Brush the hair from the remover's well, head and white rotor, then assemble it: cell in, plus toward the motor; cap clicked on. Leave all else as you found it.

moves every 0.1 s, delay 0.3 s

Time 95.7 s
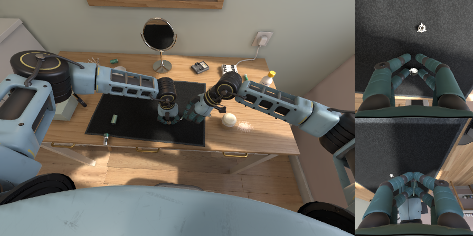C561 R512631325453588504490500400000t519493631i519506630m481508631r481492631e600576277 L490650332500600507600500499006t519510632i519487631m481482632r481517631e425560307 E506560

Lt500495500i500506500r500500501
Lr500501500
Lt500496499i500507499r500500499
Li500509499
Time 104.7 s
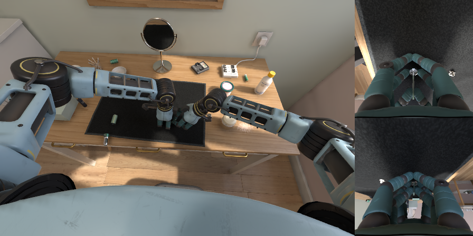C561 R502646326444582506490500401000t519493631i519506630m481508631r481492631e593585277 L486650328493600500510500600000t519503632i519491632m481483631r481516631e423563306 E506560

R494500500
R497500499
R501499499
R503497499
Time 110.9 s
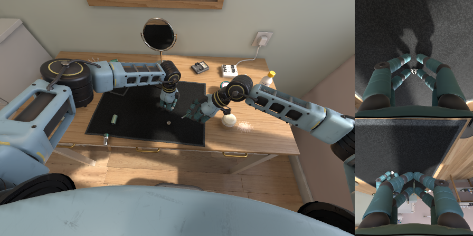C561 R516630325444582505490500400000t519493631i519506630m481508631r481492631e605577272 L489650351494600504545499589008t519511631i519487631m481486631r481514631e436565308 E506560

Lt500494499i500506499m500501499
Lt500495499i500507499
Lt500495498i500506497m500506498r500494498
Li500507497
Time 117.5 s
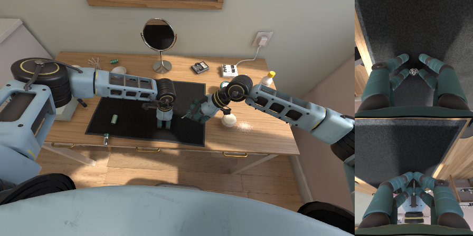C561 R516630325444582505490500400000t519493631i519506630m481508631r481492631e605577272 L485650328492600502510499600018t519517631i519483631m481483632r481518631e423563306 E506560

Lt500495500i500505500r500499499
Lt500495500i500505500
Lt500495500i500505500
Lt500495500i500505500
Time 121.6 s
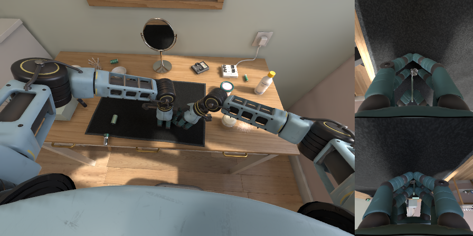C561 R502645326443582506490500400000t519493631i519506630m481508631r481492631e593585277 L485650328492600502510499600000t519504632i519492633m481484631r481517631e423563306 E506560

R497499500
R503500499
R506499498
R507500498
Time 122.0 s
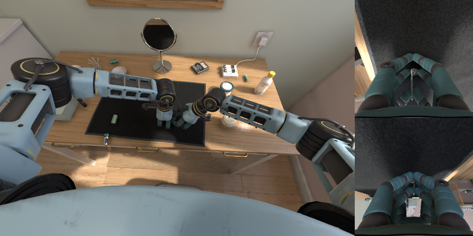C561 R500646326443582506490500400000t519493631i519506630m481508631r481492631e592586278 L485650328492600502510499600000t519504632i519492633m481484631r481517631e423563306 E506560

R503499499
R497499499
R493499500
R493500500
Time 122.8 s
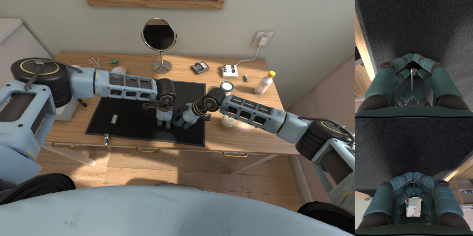C561 R500645326443582506490500400000t519493631i519506630m481508631r481492631e591586278 L485650328492600502510499600000t519504632i519492633m481484631r481517631e423563306 E506560

R503499499
R498500499
R493500500
R492500500
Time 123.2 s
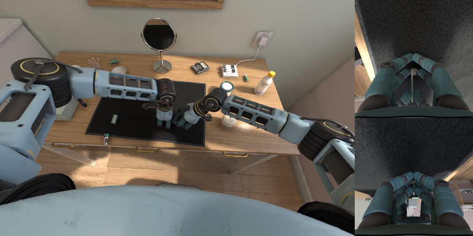C561 R501645326443582506490500400000t519493631i519506630m481508631r481492631e593585277 L485650328492600502510499600000t519504632i519492633m481484631r481517631e423563306 E506560

R497499499
R503500499e502497501
R506500498
R507500498
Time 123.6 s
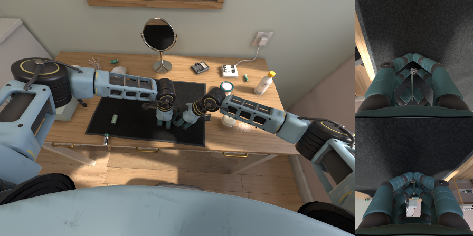C561 R500645326443582506490500400000t519493631i519506630m481508631r481492631e592586278 L485650328492600502510499600000t519504632i519492633m481484631r481517631e423563306 E506560

R503499499
R498499499
R493499500
R492500500
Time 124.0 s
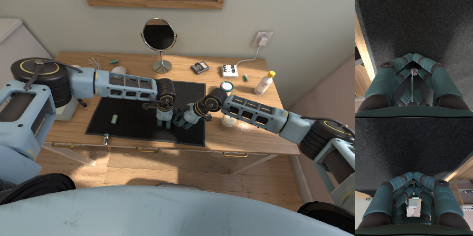C561 R501645326443582506490500400000t519493631i519506630m481508631r481492631e593585278 L485650328492600502510499600000t519504632i519492633m481484631r481517631e423563306 E506560

R497500499
R502500499
R504498498
R504495498
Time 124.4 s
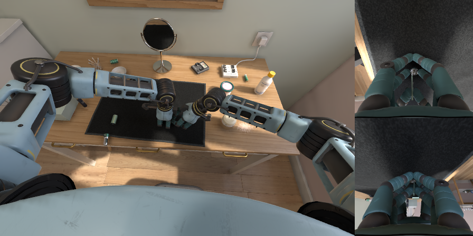C561 R500645326443582506490500400000t519493631i519506630m481508631r481492631e592585278 L485650328492600502510499600000t519504632i519492633m481484631r481517631e423563306 E506560

R503492498
R502490499
R501492504
R501496508
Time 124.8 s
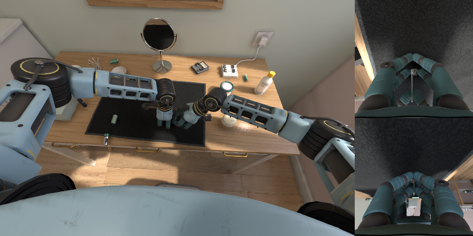C561 R501645326443582506490500400000t519493631i519506630m481508631r481492631e592585278 L485650328492600502510499600000t519504632i519492633m481484631r481517631e423563306 E506560

R500502508
R500506505
R501508500
R503507498
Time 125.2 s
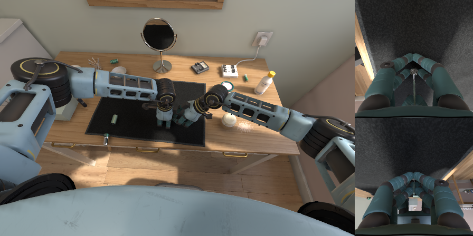C561 R501643328443582506490500400000t519493631i519506630m481508631r481492631e593584278 L485650328492600502510499600000t519504632i519492633m481484631r481517631e423563306 E506560

R501504498
R497502499
R493500500
R492500500
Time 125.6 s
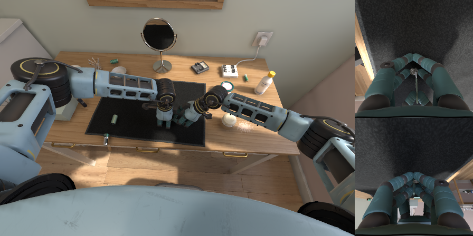C561 R502645328443582506490500400000t519493631i519506630m481508631r481492631e592584278 L485650328492600502510499600000t519504632i519492633m481484631r481517631e423563306 E506560

R497500499
R502500499
R506499498
R507499498
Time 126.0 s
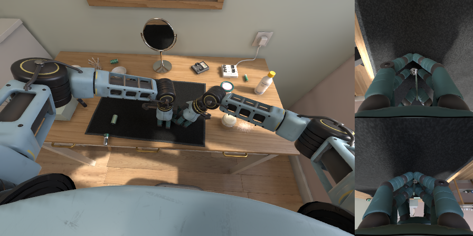C561 R500645328443582506490500400000t519493631i519506630m481508631r481492631e591585279 L485650328492600502509499600000t519504632i519492633m481484631r481517631e423563306 E506560

R503499499
R498500499
R493500500
R493500500
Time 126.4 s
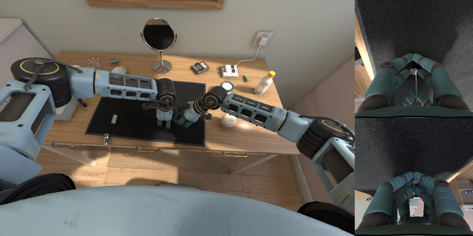C561 R502645328443582506490500400000t519493631i519506630m481508631r481492631e592585278 L485650328492600502510499600000t519504632i519492633m481484631r481517631e423563306 E506560

R497499499
R502500499
R506500498
R506500498
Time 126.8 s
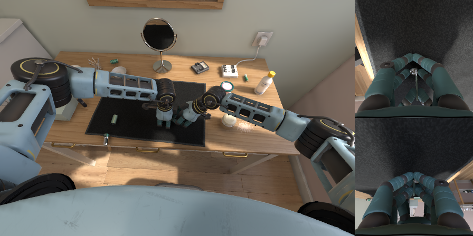C561 R500645328443582506490500400000t519493631i519506630m481508631r481492631e591585279 L485650328492600502509499600000t519504632i519492633m481485631r481517631e423563306 E506560

R503499499
R498499499
hold
R497500499
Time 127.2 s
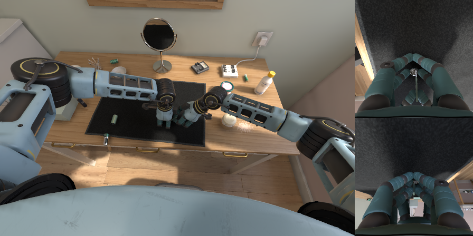C561 R502645328443582506490500400000t519493631i519506630m481508631r481492631e592585278 L485650328492600502510499600000t519504632i519492633m481485631r481517631e423563306 E506560

hold
hold
hold
R497500500
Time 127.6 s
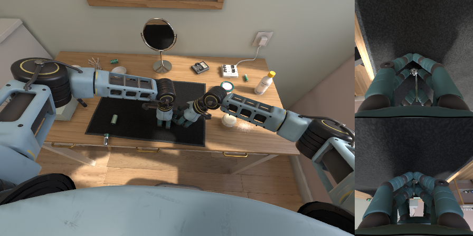C561 R501645328443582506490500400000t519493631i519506630m481508631r481492631e591585278 L485650328492600502510499600000t519504632i519492633m481485631r481517631e423563306 E506560

R495500500
R498499499
R502499499
R506499498
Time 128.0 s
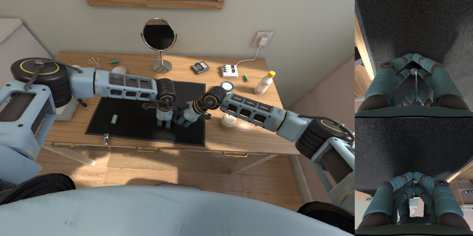C561 R500645328443582506490500400000t519493631i519506630m481508631r481492631e591585279 L485650328492600502509499600000t519504632i519492633m481485631r481517631e423563306 E506560

R507500498
R503500499
R498500499
R494499500
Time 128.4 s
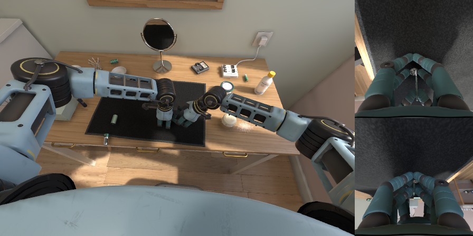C561 R501645328443582506490500400000t519493631i519506630m481508631r481492631e591585278 L485650328492600502510499600000t519504632i519492633m481485631r481517631e423563306 E506560

R493499500
R497499499
R502500499
R506500498
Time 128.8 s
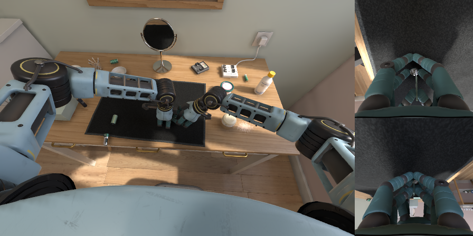C561 R500645328443582506490500400000t519493631i519506630m481508631r481492631e591585279 L485650328492600502510499600000t519504632i519492633m481485631r481517631e423563306 E506560

R506500498
R502500499
R498499499
R494499500
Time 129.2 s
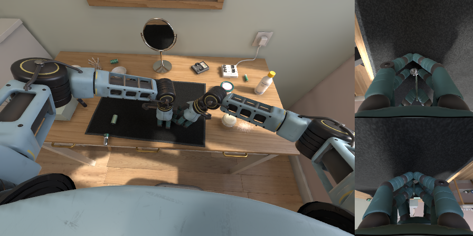C561 R501645328443582506490500400000t519493631i519506630m481508631r481492631e591585278 L485650328492600502509499600000t519504632i519492633m481485631r481517631e423563306 E506560

R493499500
R497500499
R502500499
R504498499
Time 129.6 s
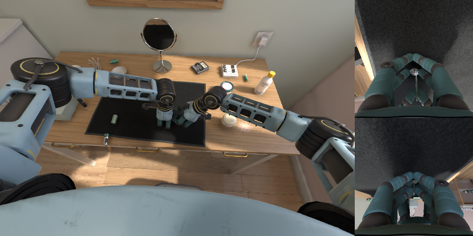C561 R500645328443582506490500400000t519493631i519506630m481508631r481492631e591585278 L485650328492600502510499600000t519504632i519492633m481485631r481517631e423563306 E506560

R504495500
R502492500
R502490499
R505489496
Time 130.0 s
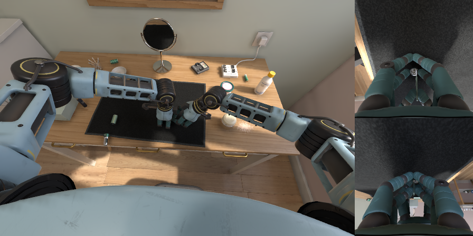C561 R501645328443582506490500400000t519493631i519506630m481508631r481492631e591585278 L485650328492600502509499600000t519504632i519492633m481485631r481517631e423563306 E506560

R507489493
R506492494
hold
R501498498
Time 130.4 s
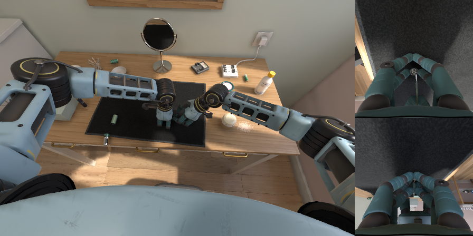C561 R502642328443582506490500400000t519493631i519506630m481508631r481492631e594583278 L485650328492600502510499600000t519504632i519492633m481485631r481517631e423563306 E506560

hold
hold
R496504503
R493509506
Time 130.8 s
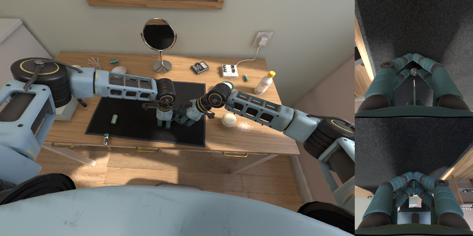C561 R503641327443582506490500400000t519493631i519506630m481508631r481492631e594583278 L485650328492600502510499600000t519504632i519492633m481485631r481517631e423563306 E506560

R492511505
R495511503
R499509499
R502507498
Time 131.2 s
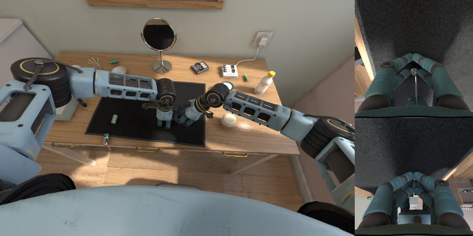C561 R501643329443582506490500400000t519493631i519506630m481508631r481492631e592584279 L485650328492600502510499600000t519504632i519492633m481485631r481517631e423563306 E506560

R500504498
R497502499
R494501500
R493500500
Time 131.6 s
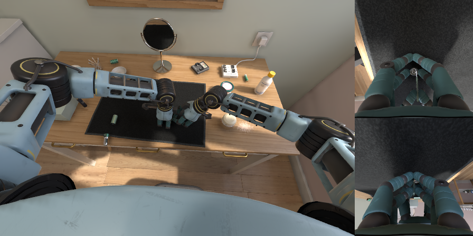C561 R501645328443582506490500400000t519493631i519506630m481508631r481492631e591585278 L485650328492600502510499600000t519504632i519492633m481485631r481517631e423563306 E506560

R497500499
R502500498
R505500498
R506500498
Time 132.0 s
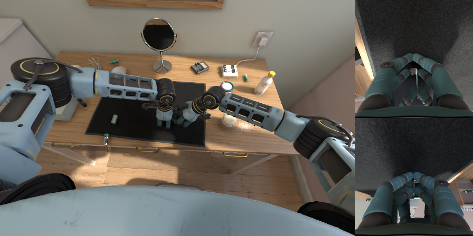C561 R500646329443582506490500400000t519493631i519506630m481508631r481492631e590585279 L485650328492600502509499600000t519504632i519492633m481485631r481517631e423563306 E506560

R502499499
R498499499
R495499500
R494500500
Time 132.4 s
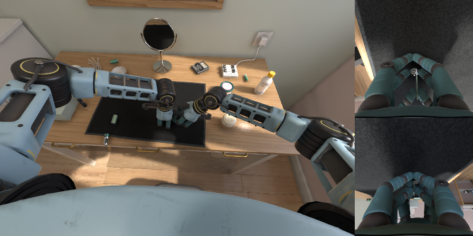C561 R501646328443582506490500400000t519493631i519506630m481508631r481492631e591585278 L485650328492600502509499600000t519504632i519492633m481485631r481517631e423563306 E506560

R497500500
R501500499
R505500498
R506500498
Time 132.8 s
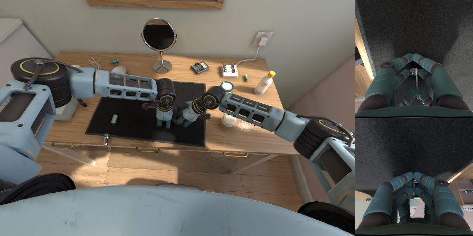C561 R500646329443582506490500400000t519493631i519506630m481508631r481492631e590585279 L485650328492600502509499600000t519504632i519492633m481485631r481517631e423563306 E506560

R503500499
R498499499
R494499500
R493499500
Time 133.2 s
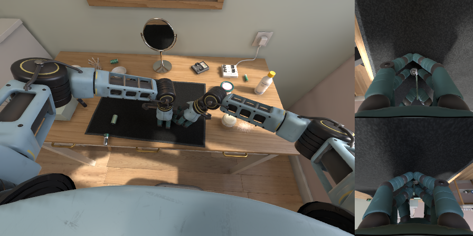C561 R501646328443582506490500400000t519493631i519506630m481508631r481492631e591585278 L485650328492600502510499600000t519504632i519492633m481485631r481517631e423563306 E506560

R497500499
R502500498
R506501498
R506500498
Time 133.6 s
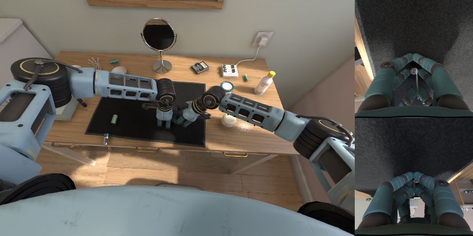C561 R500646329443582506490500400000t519493631i519506630m481508631r481492631e590585279 L485650328492600502509499600000t519504632i519492633m481485631r481517631e423563306 E506560

R502500499
R498499500
R494500500
R494500500
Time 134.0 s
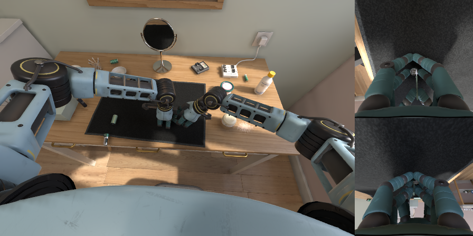C561 R501646328443582506490500400000t519493631i519506630m481508631r481492631e591585278 L485650328492600502510499600000t519504632i519492633m481485631r481517631e423563306 E506560

R497500499
R502500499
R505500498
R506500498
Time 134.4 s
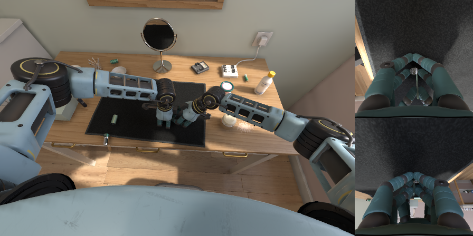C561 R500646329443582506490500400000t519493631i519506630m481508631r481492631e590586279 L485650328492600502509499600000t519504632i519492633m481485631r481517631e423563306 E506560

R502499499
R498499500
R494499500
R494500500
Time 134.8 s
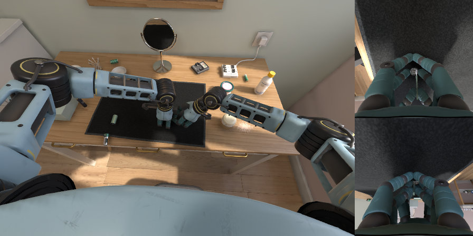C561 R501646328443582506490500400000t519493631i519506630m481508631r481492631e591585278 L485650328492600502509499600000t519504632i519492633m481485631r481517631e423563306 E506560

R497500499
R501500498
R503498499
R504496499
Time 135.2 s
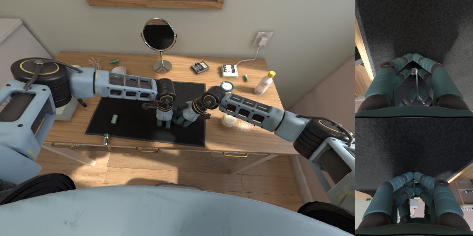C561 R500646329443582506490500400000t519493631i519506630m481508631r481492631e590586279 L485650328492600502509499600000t519504632i519492633m481485631r481517631e423563306 E506560

R503493500
R502491498
R501492494
R500496490e505496500
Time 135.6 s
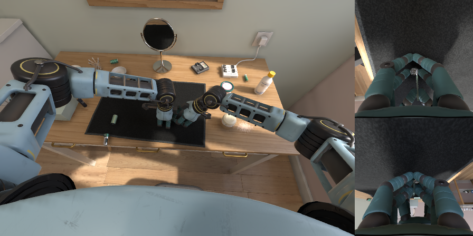C561 R501645329443582506490500400000t519493631i519506630m481508631r481492631e591585278 L485650328492600502510499600000t519504632i519492633m481485631r481517631e423563306 E506560

R499502491
R499506494
R500507498
R501507499
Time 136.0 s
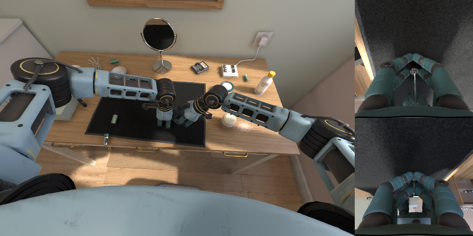C561 R501643327443582506490500401000t519493631i519506630m481508631r481492631e592584278 L485650328492600502510499600000t519504632i519492633m481485631r481517631e423563306 E506560

R499504499
R497502499
R494500500
R493500500
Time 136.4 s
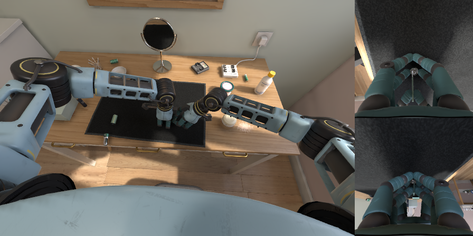C561 R501645326443582506490500400000t519493631i519506630m481508631r481492631e593584278 L485650328492600502510499600000t519504632i519492633m481485631r481517631e423563306 E506560

R497500500
R502501499
R506500498
R506500498
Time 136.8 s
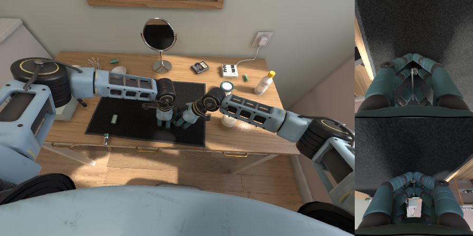C561 R499646327443582506490500400000t519493631i519506630m481508631r481492631e591585279 L485650328492600502510499600000t519504632i519492633m481485631r481517631e423563306 E506560

R502500499
R498500499 Lt500494497i500509496m500505498r500494498
R494499500 Lt500495497
R494499500 Li500508496
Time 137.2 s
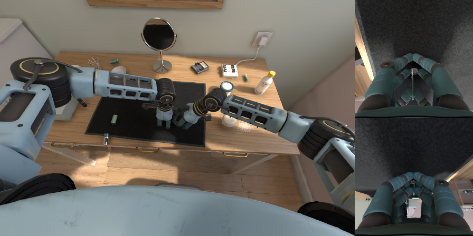C561 R501646326443582506490500400000t519493631i519506630m481508631r481492631e592585278 L485650328492600502510499600000t519504632i519492633m481485631r481517631e423563306 E506560

R497500500
R502501499 Lt500495498m500505499
R505501498 Li500507497
R506500498 Lt500496498
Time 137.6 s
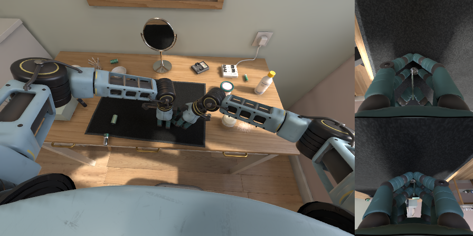C561 R500645327443582506490500400000t519493631i519506630m481508631r481492631e591585278 L485650328492600502510499600000t519504632i519492632m481485631r481517631e423563306 E506560

R502500499 Lt500494497i500509496m500507498r500492498
R498500499
R496500499 Li500510496
hold
